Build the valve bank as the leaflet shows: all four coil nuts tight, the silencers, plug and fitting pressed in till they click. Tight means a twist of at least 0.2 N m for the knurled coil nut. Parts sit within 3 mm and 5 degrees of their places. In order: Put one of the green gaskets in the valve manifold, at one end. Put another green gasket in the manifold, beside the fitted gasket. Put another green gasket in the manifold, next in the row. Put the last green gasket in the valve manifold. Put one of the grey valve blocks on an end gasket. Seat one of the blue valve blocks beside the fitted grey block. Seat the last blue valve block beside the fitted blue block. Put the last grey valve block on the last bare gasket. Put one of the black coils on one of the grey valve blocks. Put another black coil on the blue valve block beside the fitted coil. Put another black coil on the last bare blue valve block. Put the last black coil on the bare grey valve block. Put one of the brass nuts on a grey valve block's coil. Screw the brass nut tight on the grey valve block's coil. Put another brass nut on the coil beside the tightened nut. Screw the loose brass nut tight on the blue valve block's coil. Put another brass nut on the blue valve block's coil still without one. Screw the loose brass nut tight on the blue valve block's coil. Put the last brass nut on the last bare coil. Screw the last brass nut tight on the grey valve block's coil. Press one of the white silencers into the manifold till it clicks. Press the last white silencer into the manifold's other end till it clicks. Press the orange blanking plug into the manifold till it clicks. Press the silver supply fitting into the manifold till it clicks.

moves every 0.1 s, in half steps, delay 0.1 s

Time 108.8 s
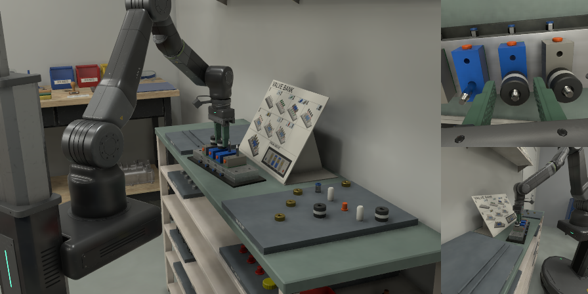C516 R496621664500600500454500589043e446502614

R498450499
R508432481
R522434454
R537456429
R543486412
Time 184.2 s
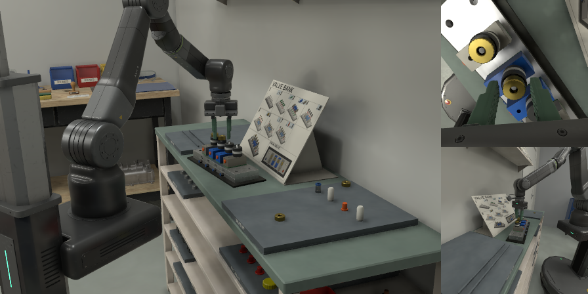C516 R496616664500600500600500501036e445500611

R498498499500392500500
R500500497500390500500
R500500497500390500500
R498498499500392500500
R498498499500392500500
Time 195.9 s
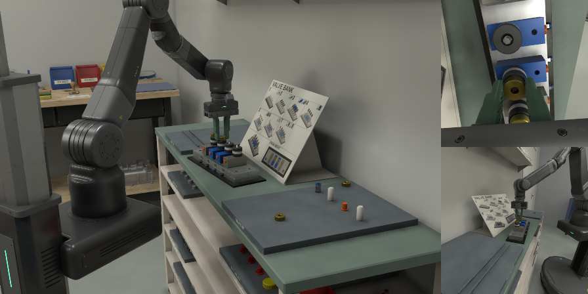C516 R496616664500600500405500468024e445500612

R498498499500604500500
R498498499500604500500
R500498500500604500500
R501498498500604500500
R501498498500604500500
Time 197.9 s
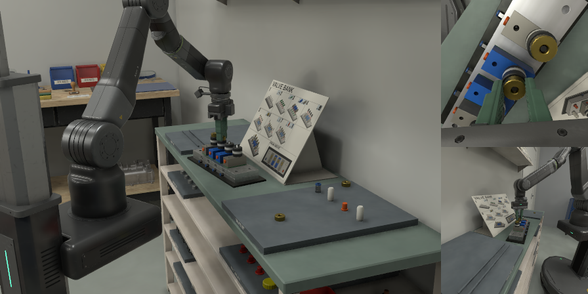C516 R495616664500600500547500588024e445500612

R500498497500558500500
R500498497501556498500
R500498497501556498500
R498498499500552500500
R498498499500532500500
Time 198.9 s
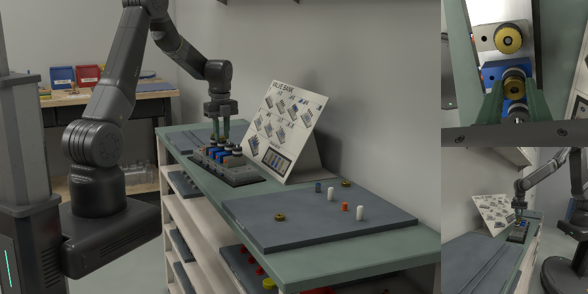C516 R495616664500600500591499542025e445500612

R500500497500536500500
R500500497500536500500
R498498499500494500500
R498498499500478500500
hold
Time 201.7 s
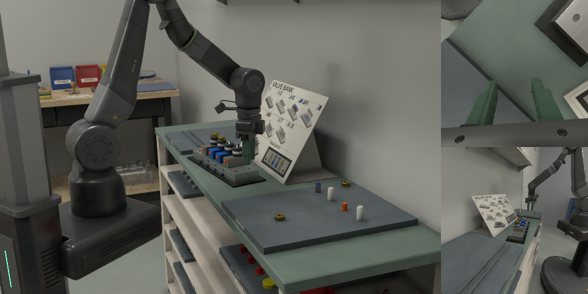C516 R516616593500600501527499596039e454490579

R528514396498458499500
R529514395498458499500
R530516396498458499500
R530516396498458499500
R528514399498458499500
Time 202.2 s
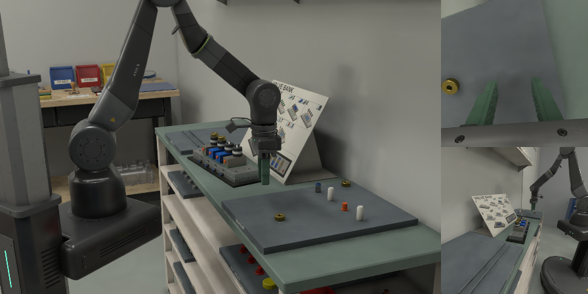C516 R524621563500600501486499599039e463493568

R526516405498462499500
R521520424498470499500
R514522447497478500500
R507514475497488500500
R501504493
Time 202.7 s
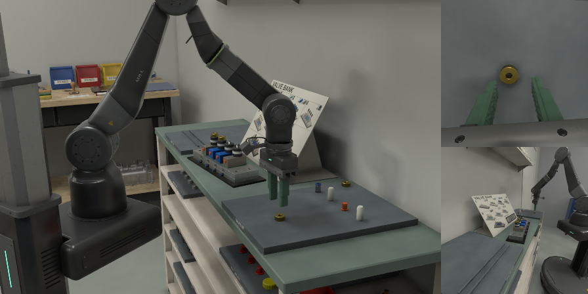C516 R531626540500600501456499590039e472498557

hold
hold
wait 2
R497498503
hold
hold
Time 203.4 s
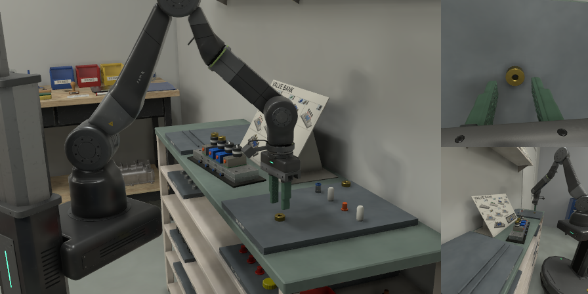C516 R531627540500600500455500589039e473498557

R499502502
R499520502
R499538502
R499542502
R499534502
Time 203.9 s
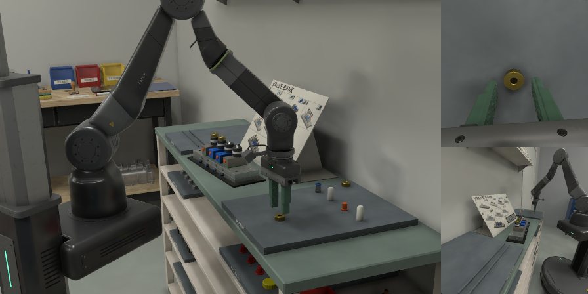C516 R531631540500600500455500589039e476500557

R497518500
hold
hold
hold
hold
R500498500501498498461
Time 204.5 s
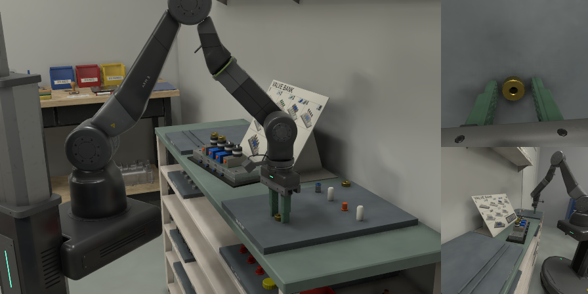C516 R531636540500600500455500589039e479502557

hold
R497498500500500500500
R497500500
hold
hold
R496496505500498500500
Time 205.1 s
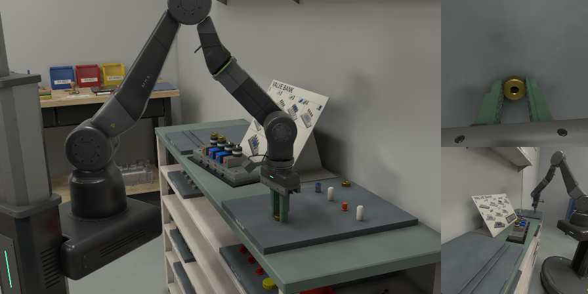C516 R531636540500600500454500589026e479502557

R488482524500490500500
R478466546500478500500
R469462570500466500500
R462466588500460500500
R459468595500456500500
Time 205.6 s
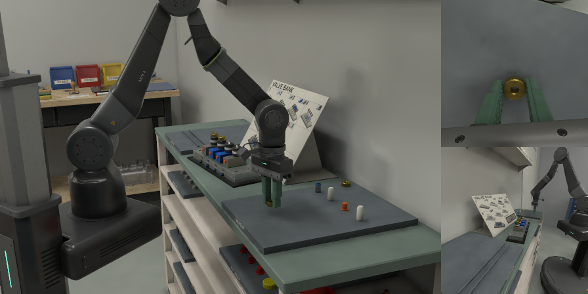C516 R526630552500600500437500578026e473498562

R459470595500454500500
R459470595502454501500
R456470596502454501500
R456470596501454498500
R457470597501456498500
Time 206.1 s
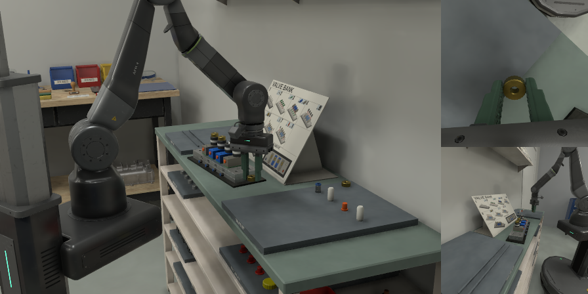C516 R515621579500600499410500544026e458491574

R460470597502456501500
R460472597502454501500
R462474598502454501500
R468476600502454501500
R475478604500452500500
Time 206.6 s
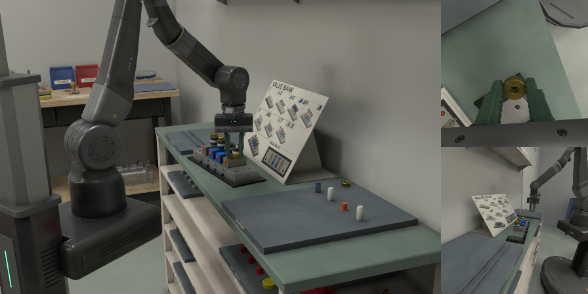C516 R504614606500600500400500501026e446488582

R480482604500452500500
R488488606502454501500
R496494607502454501500
R501498604502456501500
R503502598501460498500
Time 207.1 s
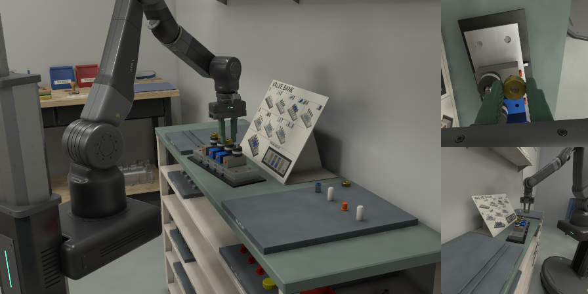C516 R501611636500600499410500457026e444490593

R504508581501466498500
R502514558502474501500
R500510528502486501500
R499502507
R498498499501500498500
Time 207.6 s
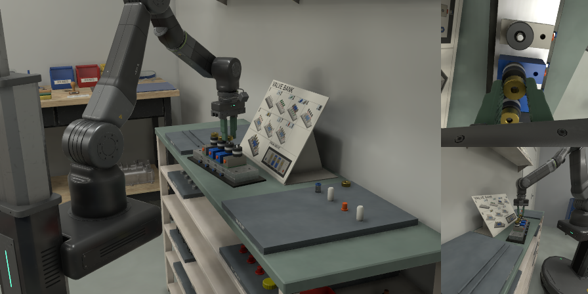C516 R502613652500600500423500437026e447496605

hold
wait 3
R500498497
R501498496
hold
hold
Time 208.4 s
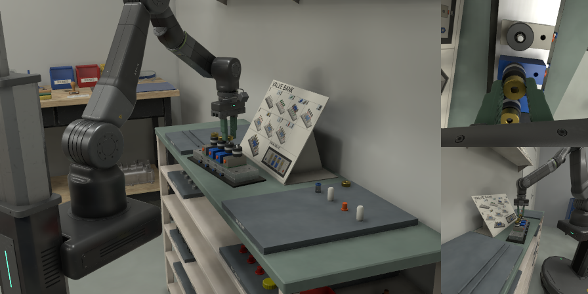C516 R502613652500600500422500437026e447496604

hold
R498502499
R497506500
R497510500
R498510499500508500500
R500506497500548500500
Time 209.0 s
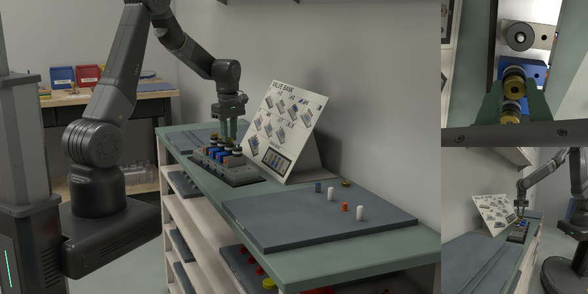C516 R502615652500600500422500437026e447497605

R498500499500590500500
R498500499500606500500
R498500499501610498500
R500500497500610500500
R500500497500610500500
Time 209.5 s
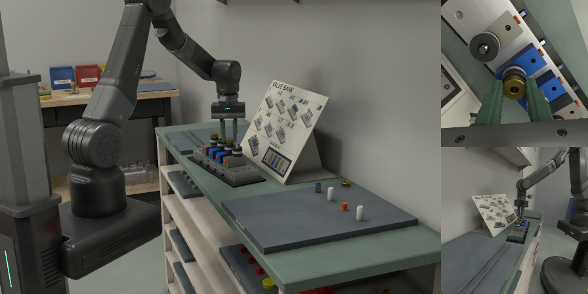C516 R502615652500600500402500521026e448497605

R500500497500610500500
R500500497500610500500
R500500497500610500500
R498500496500610500500
R497500497500610500500
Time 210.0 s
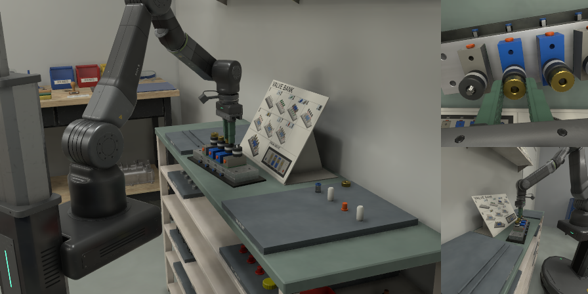C516 R502615652500600500470500595026e448497606

R497500497500610500500
R497500497500610500500
R498500496500610500500
R498500496500610500500
R497500497500610500500
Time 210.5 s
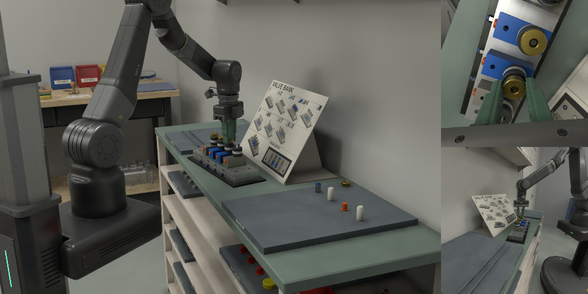C516 R502616652500600500569500573026e448497605

R497500497500610500500
R497500497500610500500
R497500497500612500500
R497500497500604500500
R497500497500562500500
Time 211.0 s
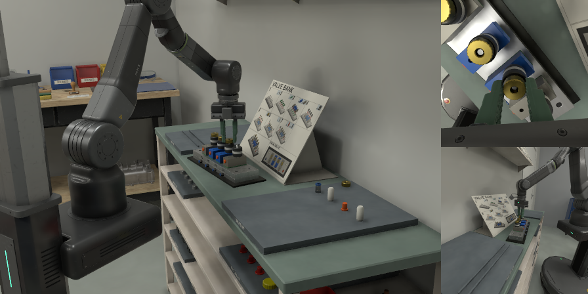C516 R502616652500600500597500476026e448497605

R497500497500520500500
hold
hold
R498498499500500500500
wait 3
R498498499500500500510
hold
hold
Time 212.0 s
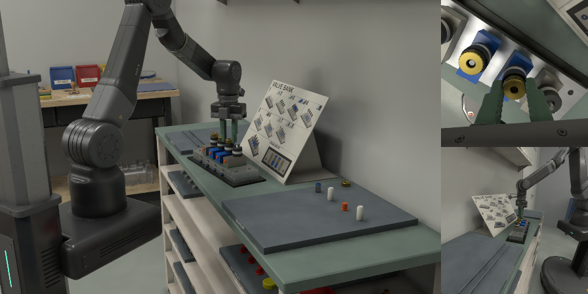C516 R502616652500600500591500458026e448497605

hold
R498498499500496500500
R498500499500462500500
R498502499500418500500
R500500497500396500500
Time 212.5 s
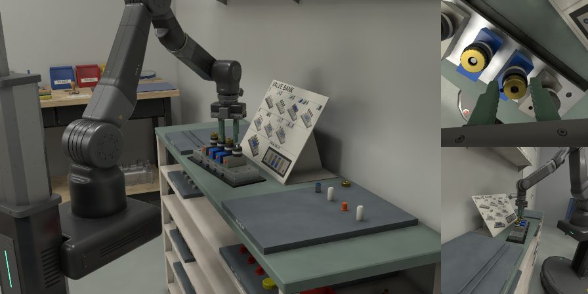C516 R502616652500600500595500470036e448497605

R500498497500392500500
R498498499500392500500
R498500499500392500500
R498500499500392500500
R498498499500392500500
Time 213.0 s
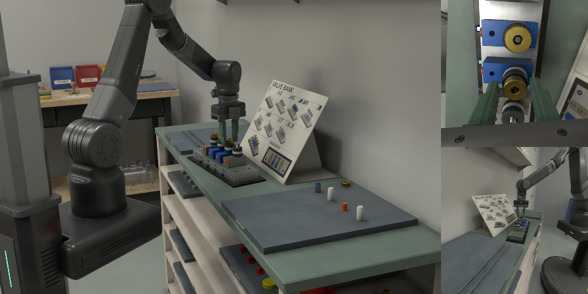C516 R502616652500600500575500566036e448497606

R498498499500390500500
R498498499500390500500
R498498499500392500500
R498498499500392500500
R498498499500392500500
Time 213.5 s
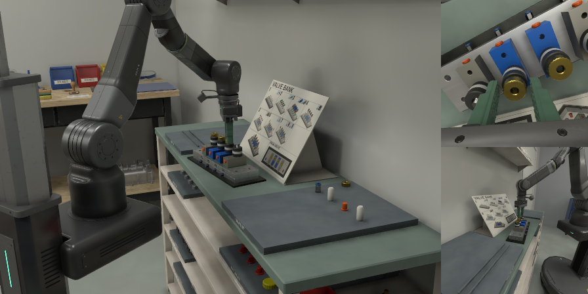C516 R502616652500600500480500598036e448497606

R498498499500392500500
R500498497500392500500
R500498497500392500500
R498498499500392500500
R498498499500392500500
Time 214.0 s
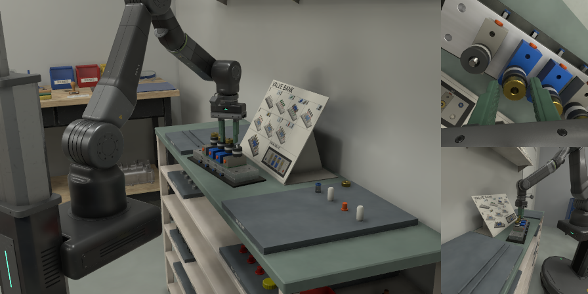C516 R502616652500600500405500532036e448497605

R498500499500392500500
R498500499500392500500
R498498499500390500500
R498498499500390500500
R498498499500392500500
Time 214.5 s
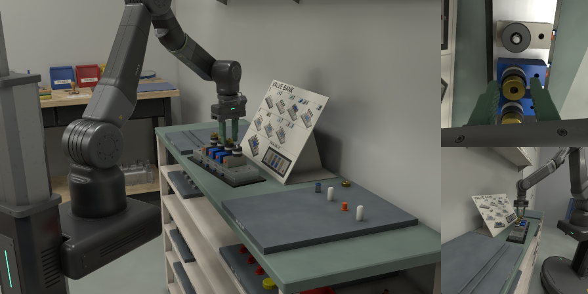C516 R502616652500600500425500434036e448497605

R498498499500392500500
R498498499501392498500
R498498499501394498500
R500498497500430500500
R501498498500474500500
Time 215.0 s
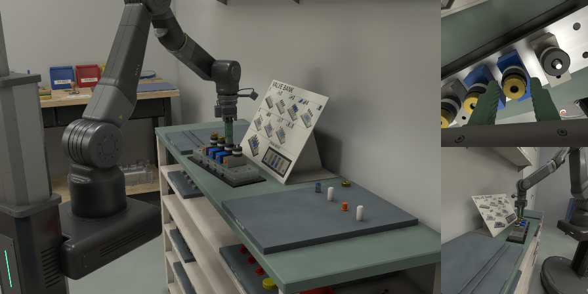C516 R501615652500600500519500402036e447497605

hold
R498500499
R498500499500500500464
hold
R498498499
hold
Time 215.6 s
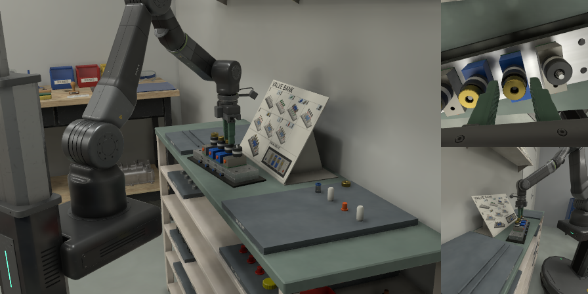C516 R502616652500600500530500405036e448497605

hold
hold
R498498499500504500500
R498498499500538500500
R498498499500582500500
R498498499500604500500
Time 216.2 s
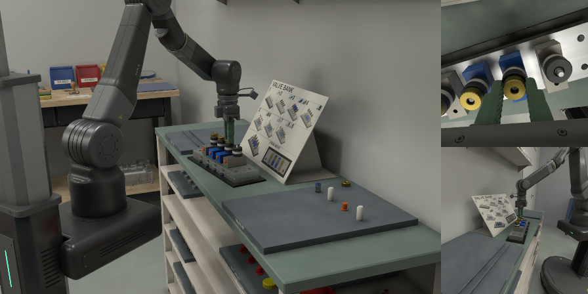C516 R502616652500600500518500402026e448497605

R498498499500608500500
R498498499500608500500
R498498499500608500500
R498498499500608500500
R498498499500608500500
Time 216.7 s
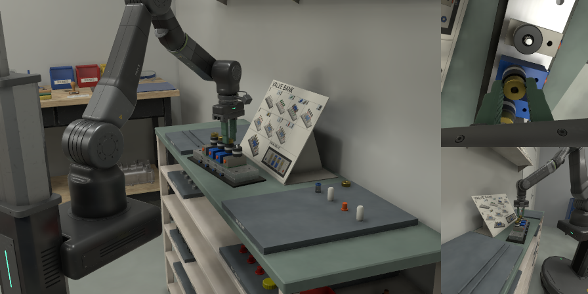C516 R502616652500600500425500433026e448497606

R498498499500608500500
R498498499500610500500
R498498499500610500500
R498498499500608500500
R498498499500608500500
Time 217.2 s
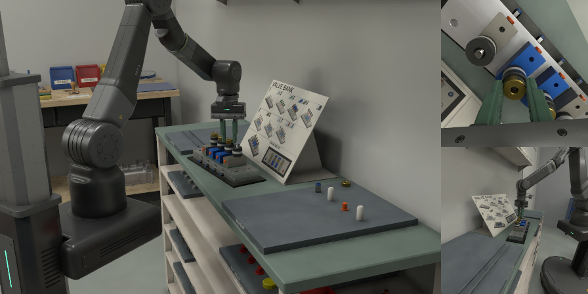C516 R502616652500600500405500532026e448497606

R498498499500608500500
R498498499500608500500
R498498499500608500500
R498498499500610500500
R498498499500610500500
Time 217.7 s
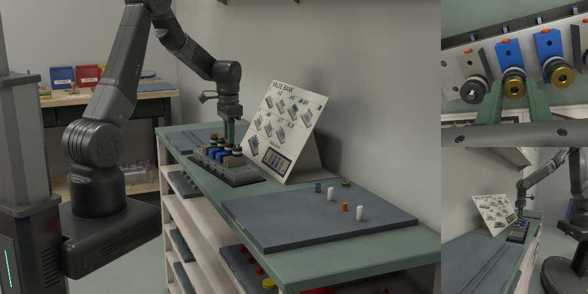C516 R502616652500600500479500598026e448497606

R498498499500608500500
R498498499500608500500
R498498499500608500500
R498498499500608500500
R498498499500610500500
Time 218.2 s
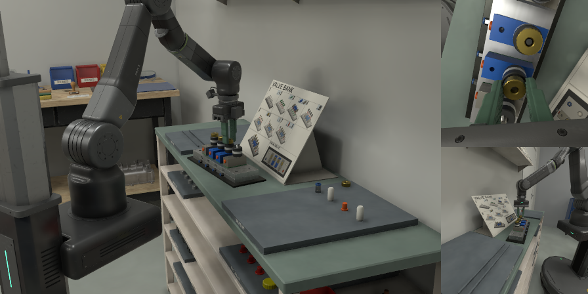C516 R502616652500600500575500567026e448497605

R498498499500610500500
R498498499500608500500
R498498499500604500500
R498498499500570500500
R498498499500528500500
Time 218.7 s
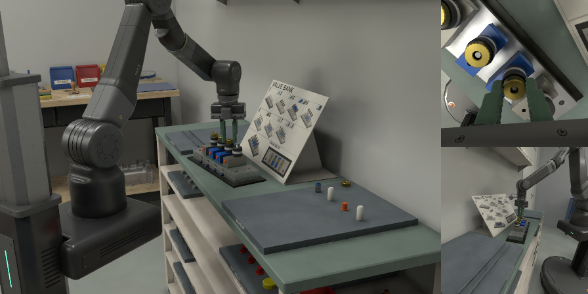C516 R502616652500600500595500470026e448497606

hold
hold
R498498499500500500510
hold
hold
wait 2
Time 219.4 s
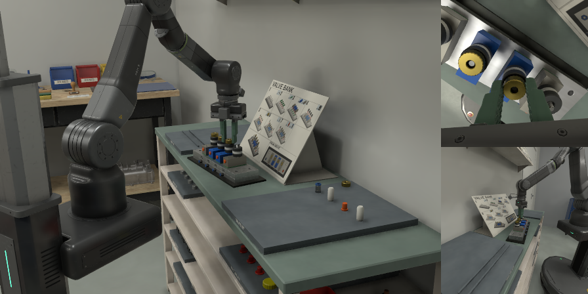C516 R502616652500600500591500458026e448497606

hold
R498498499500496500500
R498498499500462500500
R498500499500418500500
R500500497500396500500
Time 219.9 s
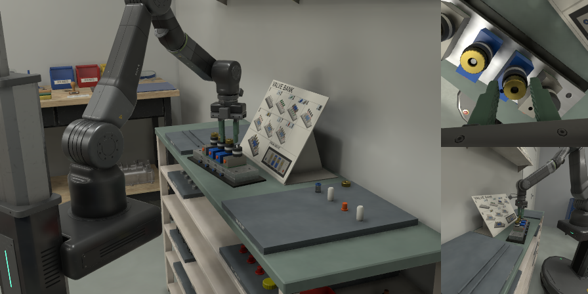C516 R502616652500600500595500470036e448497606

R500498497500392500500
R498498499500392500500
R498498499500392500500
R498500499500392500500
R498500499500392500500
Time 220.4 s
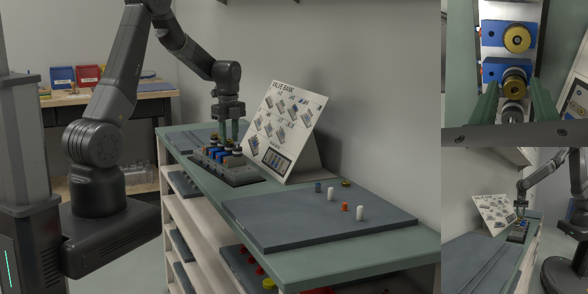C516 R502616652500600500575500566036e448497606

R498498499500392500500
R498498499500392500500
R498498499500392500500
R498498499500392500500
R500498497500390500500
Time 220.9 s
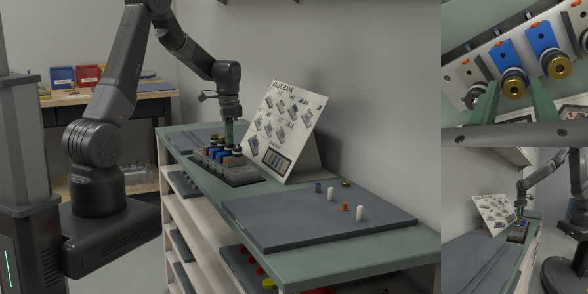C516 R502616652500600500481500598036e448497606

R500500497500390500500
R498500499500392500500
R498498499500392500500
R498498499500392500500
R498498499500392500500
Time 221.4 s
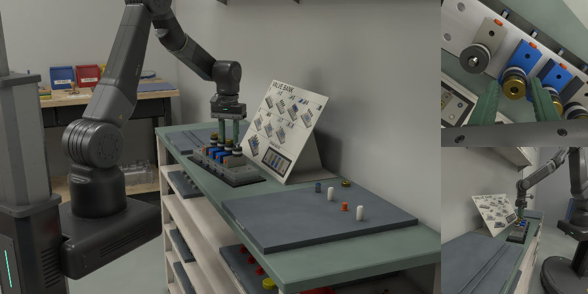C516 R502616652500600500405500532036e448497606

R498500499500392500500
R498500499501392498500
R498498499501392498500
R498498499500392500500
R498498499500390500500
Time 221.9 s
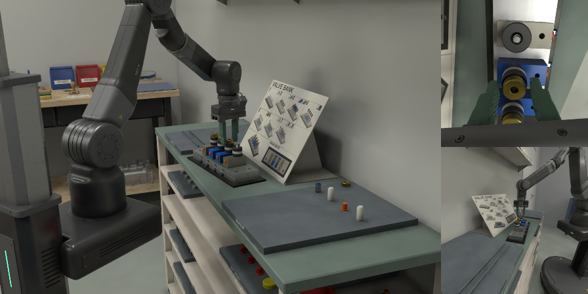C516 R502616652500600500425500434036e448497606

R500498497500390500500
R500498497500392500500
R498500499500396500500
R498500499501430498500
R498498499501472498500
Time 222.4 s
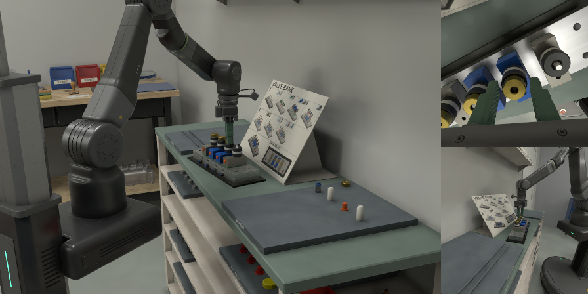C516 R502616652500600500518500402036e448497606

hold
hold
R498498499500502500464
hold
R498500499500500500500
hold
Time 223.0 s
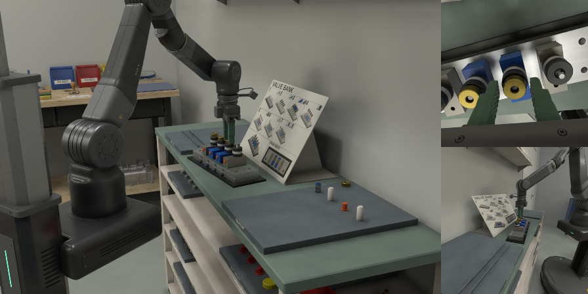C516 R502616652500600500530500405036e448497606

hold
hold
R498498499500504500500
R498498499500538500500
R498498499500582500500
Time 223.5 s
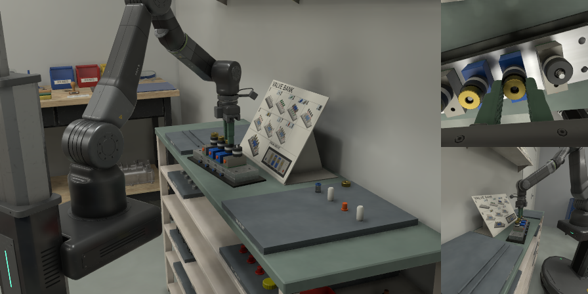C516 R502616652500600500525500403026e448497606

R498498499500602500500
R498498499500608500500
R498498499500608500500
R498498499500608500500
R498498499500608500500
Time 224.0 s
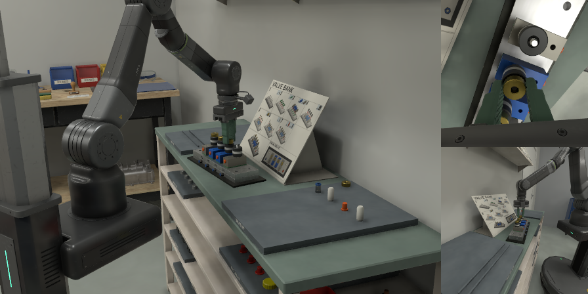C516 R502616652500600500433500426026e448497606

R498498499500608500500
R498498499500610500500
R498498499500610500500
R498498499500608500500
R498498499500608500500
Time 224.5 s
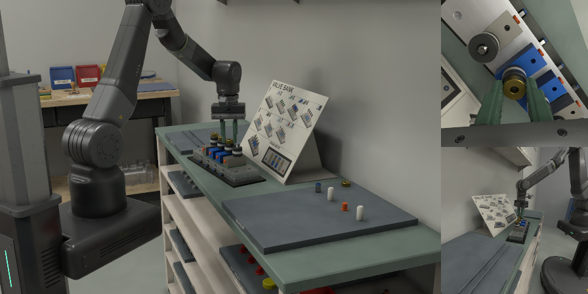C516 R502616652500600500402500521026e448497606

R498498499500608500500
R498498499500608500500
R498498499500610500500
R498498499500610500500
R498498499500608500500
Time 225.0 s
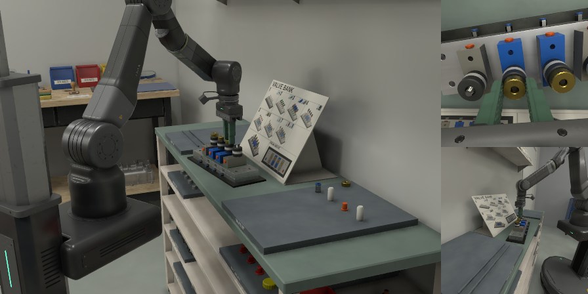C516 R502616652500600500470500595026e448497606

R498498499500608500500
R498498499500608500500
R498498499500608500500
R498498499500610500500
R498498499500610500500
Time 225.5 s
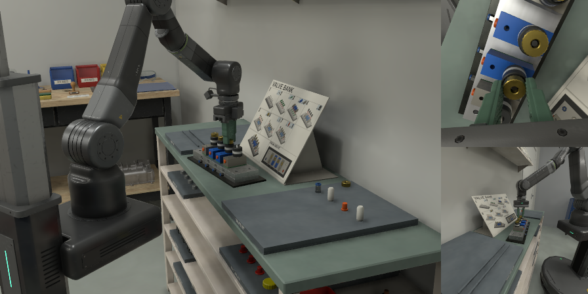C516 R502616652500600500567500574026e448497606

R498498499500608500500
R498498499500608500500
R498498499500608500500
R498498499500606500500
R498498499500572500500
